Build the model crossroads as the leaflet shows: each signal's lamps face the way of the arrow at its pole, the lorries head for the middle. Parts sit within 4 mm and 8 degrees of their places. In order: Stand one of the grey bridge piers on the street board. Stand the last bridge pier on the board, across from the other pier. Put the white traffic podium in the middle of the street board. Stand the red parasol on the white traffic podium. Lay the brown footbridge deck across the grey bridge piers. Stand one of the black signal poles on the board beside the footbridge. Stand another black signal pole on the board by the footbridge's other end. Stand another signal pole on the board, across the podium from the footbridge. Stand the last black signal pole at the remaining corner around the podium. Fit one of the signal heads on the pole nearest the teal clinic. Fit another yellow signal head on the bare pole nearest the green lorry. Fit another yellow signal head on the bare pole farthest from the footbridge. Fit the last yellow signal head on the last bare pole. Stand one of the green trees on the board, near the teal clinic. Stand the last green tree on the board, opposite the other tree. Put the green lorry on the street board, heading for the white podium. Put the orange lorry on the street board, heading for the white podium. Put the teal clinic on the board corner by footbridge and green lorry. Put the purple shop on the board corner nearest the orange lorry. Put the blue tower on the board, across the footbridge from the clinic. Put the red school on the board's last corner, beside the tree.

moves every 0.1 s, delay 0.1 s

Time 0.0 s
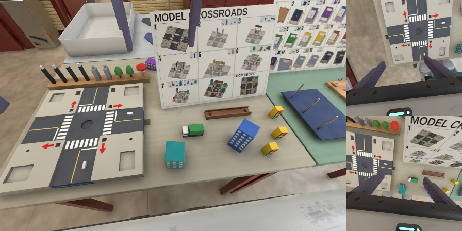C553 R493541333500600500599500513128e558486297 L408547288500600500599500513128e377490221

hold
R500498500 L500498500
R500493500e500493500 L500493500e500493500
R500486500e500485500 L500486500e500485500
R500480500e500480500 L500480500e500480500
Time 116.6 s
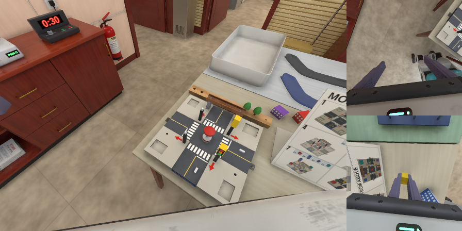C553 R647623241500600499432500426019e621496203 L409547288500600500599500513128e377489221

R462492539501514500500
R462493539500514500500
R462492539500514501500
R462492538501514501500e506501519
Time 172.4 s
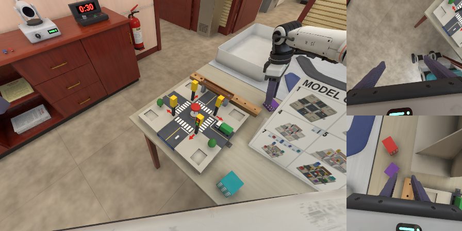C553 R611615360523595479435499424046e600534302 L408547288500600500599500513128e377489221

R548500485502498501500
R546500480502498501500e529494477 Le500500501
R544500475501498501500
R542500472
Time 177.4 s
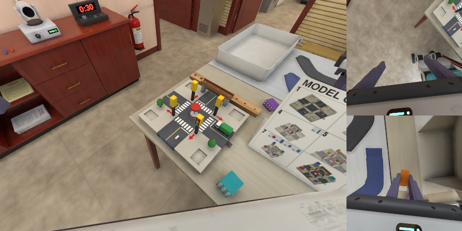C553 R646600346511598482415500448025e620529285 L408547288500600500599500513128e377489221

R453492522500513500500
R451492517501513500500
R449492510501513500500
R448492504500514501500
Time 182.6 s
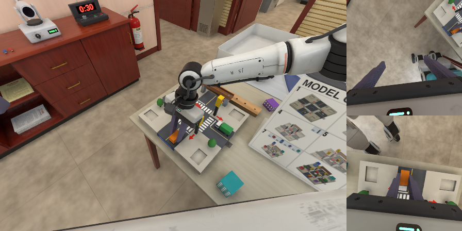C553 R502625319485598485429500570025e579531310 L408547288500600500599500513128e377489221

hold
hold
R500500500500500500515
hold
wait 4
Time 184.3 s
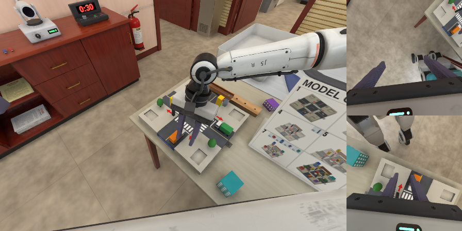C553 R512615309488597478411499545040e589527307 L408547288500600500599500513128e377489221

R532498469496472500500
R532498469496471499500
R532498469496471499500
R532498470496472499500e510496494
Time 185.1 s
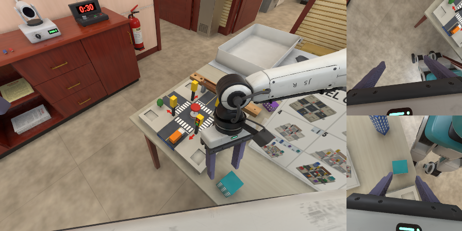C553 R540614282514594468408500460076e603527300 L408547288500600500599500513128e377490221

R513507487498488499500
R507507493499494499500
R503504497499498500500
hold
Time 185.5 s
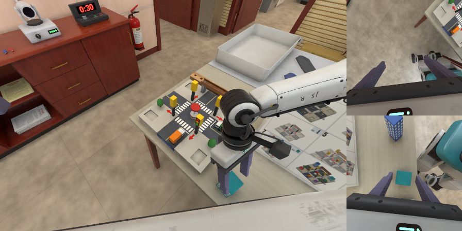C553 R547616276522593469418500443076e603528300 L408547288500600500599500513128e376490221

R500500500500500500500
hold
R500503500
R500510500
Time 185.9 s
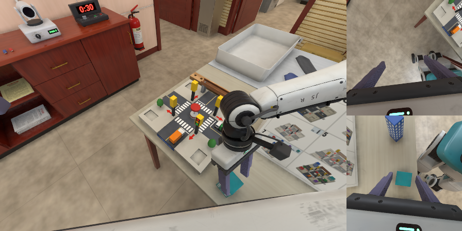C553 R547617275522593469418500442076e603529300 L408547288500600500599500513128e377489221

R501519500
R501525500501501500500
R500526499e493511504
R499520500500500500500
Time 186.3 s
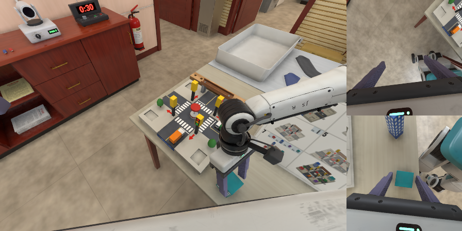C553 R548624275522593469418500443076e602533300 L408547288500600500599500513128e377489221

R500512500500499500476
R500505500
R500502500
hold
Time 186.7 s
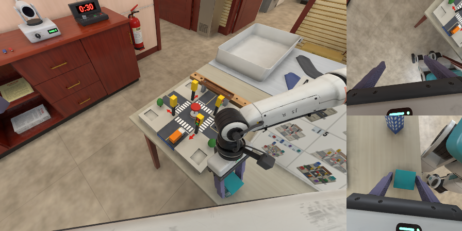C553 R547630275522593470418501442076e600535302 L408547288500600500599500513128e377489221

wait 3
R500500500500500500496
hold
hold
R500493500
R500485501
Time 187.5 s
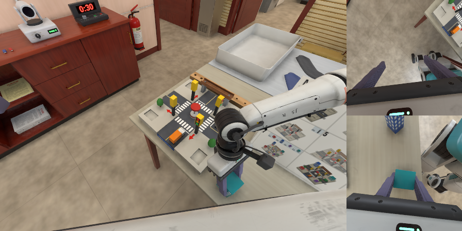C553 R547630275522593470418500442056e600535302 L408547288500600500599500513128e377489221

R502477505500497500500
R504471510499494500500
R506472517499489500500
R508478523500484500500
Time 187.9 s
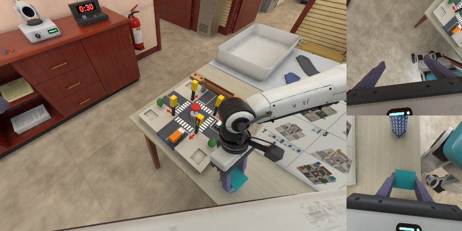C553 R548620278523593471421500439056e603530300 L408547288500600500599500513128e377489221

R510485526500482499500
R510490527500482499500
R510493527500482500500
R510496526500482500500e498492500
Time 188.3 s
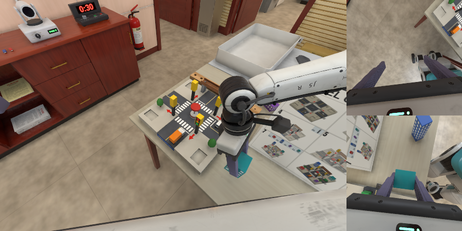C553 R552613289530593477439500420056e603525300 L408547288500600500599500513128e377489221

R509497526501483500500
R509497527501483500500
R510497527500482500500
R509497527500482500500
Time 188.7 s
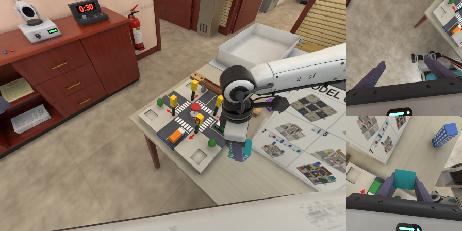C553 R557611300535593486463500407056e603522299 L408547288500600500599500513128e377489221

R509497526501482499500
R509497526501482499500
R509497527500482500500
R509497527500483500500
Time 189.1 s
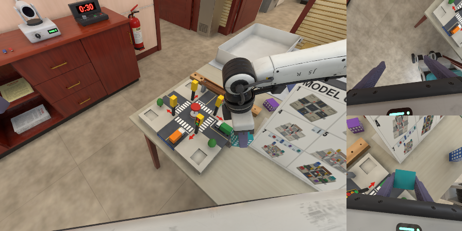C553 R561610312538593496490500400056e604521298 L408547288500600500599500513128e377489221

R509497526500483500500
R509497527501482500500
R509497527501482500500
R509497526500482500500e505495495
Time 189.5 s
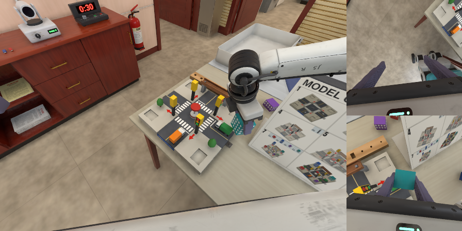C553 R565609324537593507517500402056e606521296 L408547288500600500599500513128e377489221

R508497526500482500500
R508497527500482500500
R509500526500483500500
R509503526501483500500
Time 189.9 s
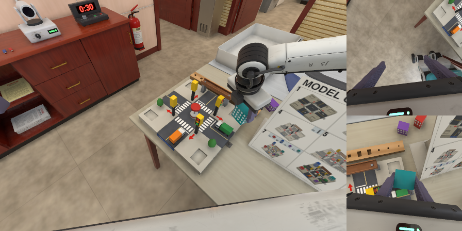C553 R569608336534593516544500410056e609520294 L408547288500600500599500513128e377489221

R508509526501482500500
R507516524500483500500
R506523517500488500500
R503525510501493500500
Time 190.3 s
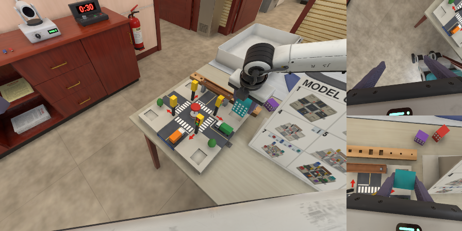C553 R572612348528593524566500425056e611522293 L408547288500600500599500513128e377489221

R501519505
R500512501500499500500
R500506500
hold
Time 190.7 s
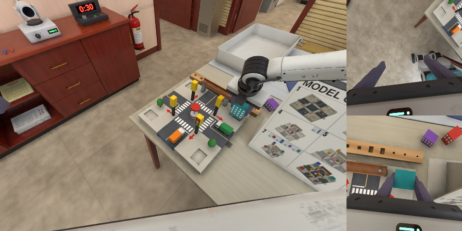C553 R573620351527593527571500429056e611526294 L408547288500600500599500513128e377489221

hold
hold
R500500500500500501500
R500501500
R501503500500500501500
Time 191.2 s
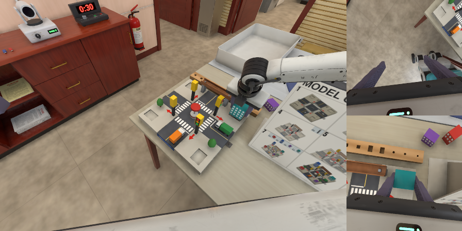C553 R573621351526593527571500429056e611526294 L408547288500600500599500513128e377489221

R501505500
R500505500
R500505500
R500505500
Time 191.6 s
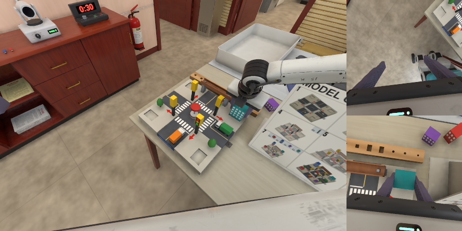C553 R573623351525593527571501430056e611527294 L408547288500600500599500513128e377489221

R500505499
R500504500
hold
hold
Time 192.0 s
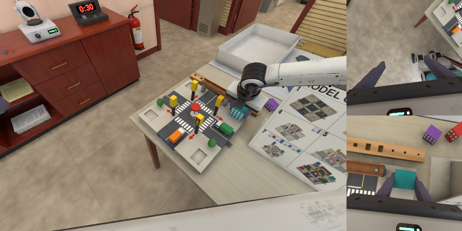C553 R573625351526593527571501430056e611528294 L408547288500600500599500513128e377489221

hold
R499501500500500500514
hold
hold
hold
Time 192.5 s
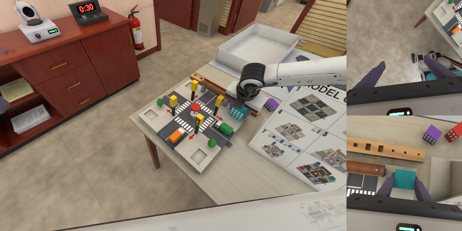C553 R573625351526593527571500429056e610528294 L408547288500600500599500513128e377489221

hold
hold
R500496500
R500489500499500500500e500492499
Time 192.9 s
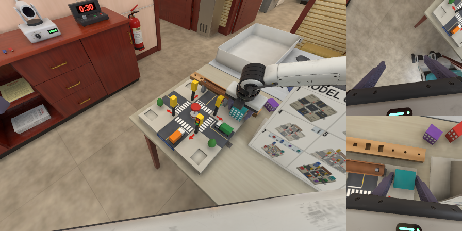C553 R573625351526593526571500429070e610528294 L408547288500600500599500513128e377489221

R501480500
R500471500
R503463501499504500500
R509458502499511501500
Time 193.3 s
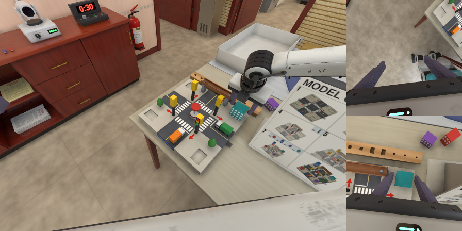C553 R573614351526593526570500429070e612524293 L408547288500600500599500513128e377489221

R515462504498518503500
R520473506497524504500
R522483507497527504497
R522489507498528504500e496496503
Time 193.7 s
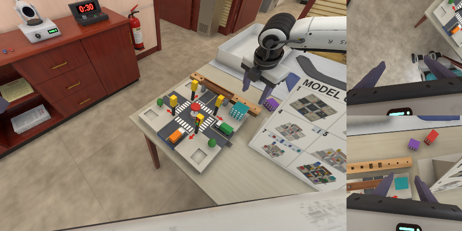C553 R581600353527595514546500411070e613519290 L408547288500600500599500513128e377489221

R522493507499528504500e497496502
R521495507499528505497
R521496508500528505500
R522497508501528505496
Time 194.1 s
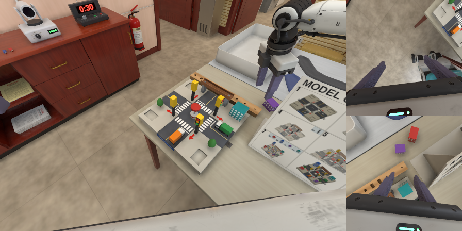C553 R590597356523597500503500400064e612518291 L408547288500600500599500513128e377489221

R522497508501528505500
R522497507501528504500
R521497508502527504500
R521498508503527504500
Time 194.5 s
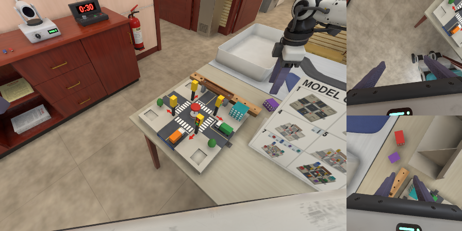C553 R600595359514599493461499408060e612520292 L408547288500600500599500513128e377489221

R522500508503528504500
R522502509504528504500
R521508509504528503500
R522516508504528502500
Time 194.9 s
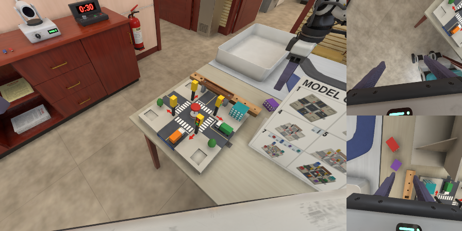C553 R610596363504600494425499433060e612522292 L408547288500600500599500513128e377489221

R520527508505525502500
R517539508505521502500
R513544506503516501500
R507541503502509500500
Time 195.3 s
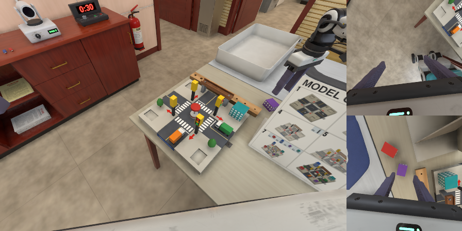C553 R618610366500600499407499465060e612529293 L408547288500600500599500513128e377489221

R503532501501504500500
R501522501
R500513501
R500505500
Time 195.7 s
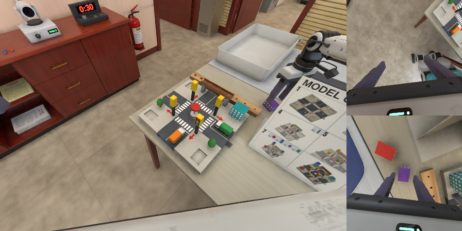C553 R619623367499600500404499471060e610536295 L408547288500600500599500513128e377489221

hold
hold
hold
R501505500500500499500
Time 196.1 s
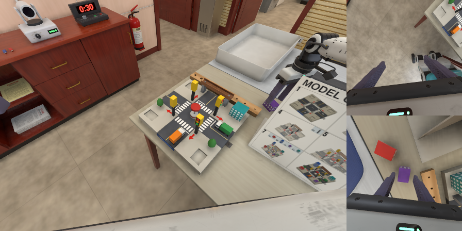C553 R619623367499600500405499470060e610537295 L408547288500600500599500513128e377489221

R501510500
R501515499
R501517499
R501513500
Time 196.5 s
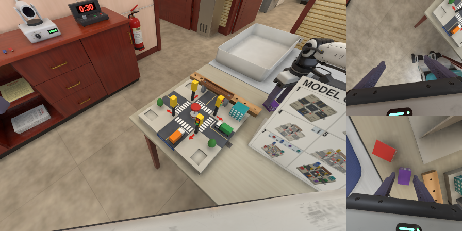C553 R620628367500600500405500470060e609539295 L408547288500600500599500513128e377489221

R500508500500500500476
R500505500
R500503500
hold
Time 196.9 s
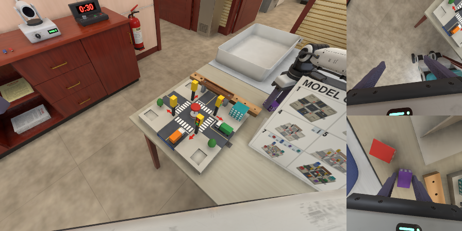C553 R620632367500600500405500470042e608541296 L408547288500600500599500513128e377489221

hold
hold
R500500500500500500496
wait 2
R500493500
R500485500e504488498
R499476500
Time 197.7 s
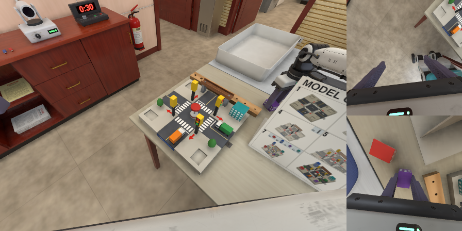C553 R620631367500600500405500470039e608541296 L408547288500600500599500513128e377489221

R499467500
R498458499500501500500
R495451498
R491449497499502500500
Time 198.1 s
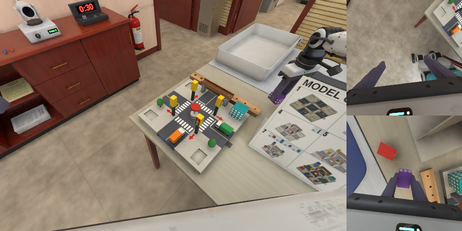C553 R619616367500600501404501471039e612532293 L408547288500600500599500513128e377489221

R486451496499504501500
R478457495499506500500
R469464492499508500500
R460479489500510500500e503484494
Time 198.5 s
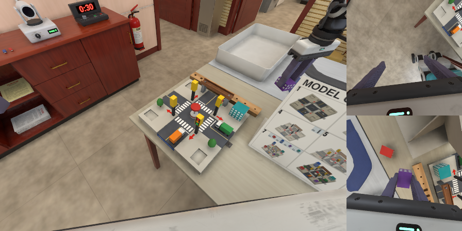C553 R613595365500600500403500476039e615523290 L408547288500600500599500513128e377489221

R453495487500512501500
R451503485499513501500
R452505483499513501500
R453506479500513501500
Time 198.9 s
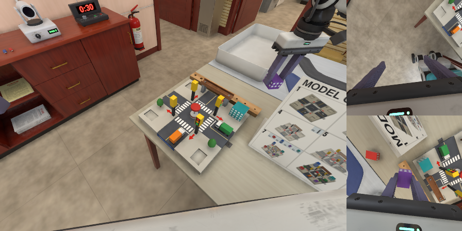C553 R593590359501600500400501494039e615518288 L408547288500600500599500513128e377489221

R454506475500514501500
R457505472500514501500
R459506470499514501500e498496501
R460506468499514501500e497494501
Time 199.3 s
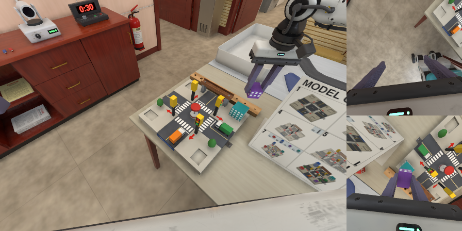C553 R573593349501600501401501515039e616517287 L408547288500600500599500513128e377489221

R461506466500514500500
R463505464500514500500
R464506463499513501500
R464506464499513501500
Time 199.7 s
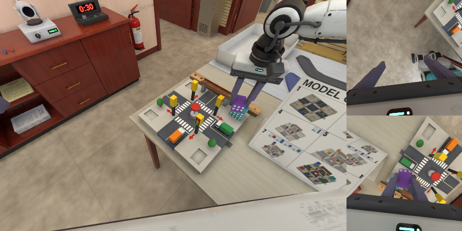C553 R556595333501600501406501535039e614515288 L408547288500600500599500513128e377489221

R464506464499514501500
R464506463499514501500e483491512
R465507463499514500500
R466513466500513500500
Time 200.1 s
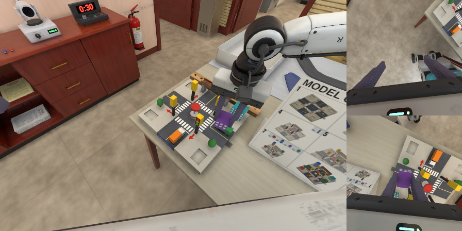C553 R540598317500600500416500554039e608512293 L408547288500600500599500513128e377489221

R469522469500512501500
R476532475499509501500
R483539483499506501500
R490538491500504501500
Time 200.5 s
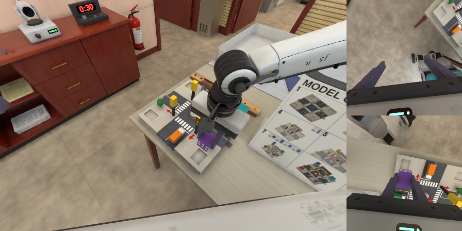C553 R526608303501600500426501568039e596513301 L408547288500600500599500513128e377489221

R496531496e489514508
R499521498
R500512500
R500505500
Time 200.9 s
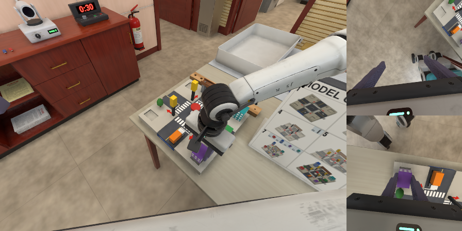C553 R524622301500600500429500570039e590520305 L408547288500600500599500513128e377489221

hold
hold
hold
R500501500
R500503500
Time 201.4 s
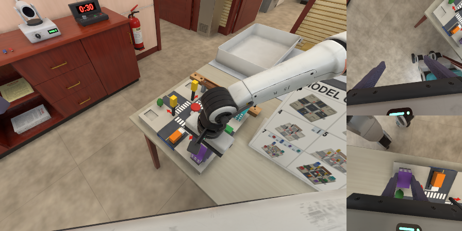C553 R524623301500600500429500570039e590521306 L408547288500600500599500513128e377489221

R500504500
R500505500
R500505500
R500505500
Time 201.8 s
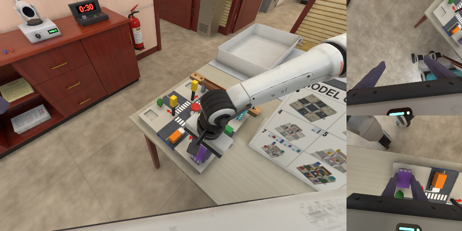C553 R524625300500600500429500570039e590522306 L408547288500600500599500513128e377489221

R500505500
R500504500
R500502500
hold
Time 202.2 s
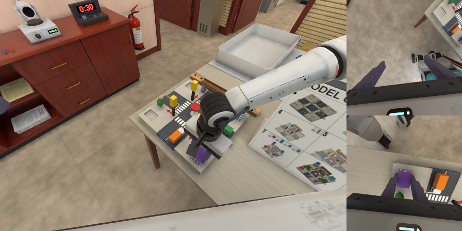C553 R524627300500600500429500570039e589523306 L408547288500600500599500513128e377489221

hold
R500501500500501500515
hold
hold
R500501500
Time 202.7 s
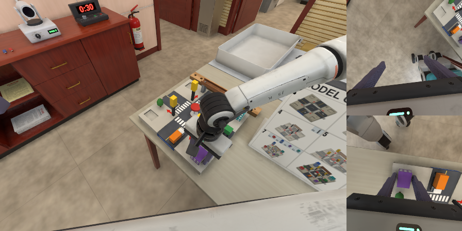C553 R524627300500600500429500571054e589524306 L408547288500600500599500513128e377489221

R500496500
R500489500
R502481499499500500500
R505473496499501500500
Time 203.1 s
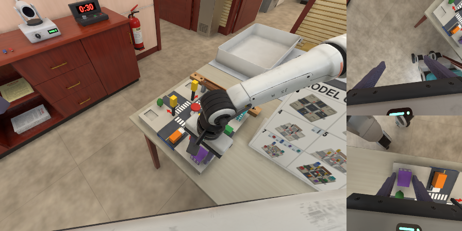C553 R524624300500600500429500571054e590522306 L408547288500600500599500513128e377489221

R513470490497506503500
R527474482493512508500
R538482481491516511510e570504449
R543489485491517512500
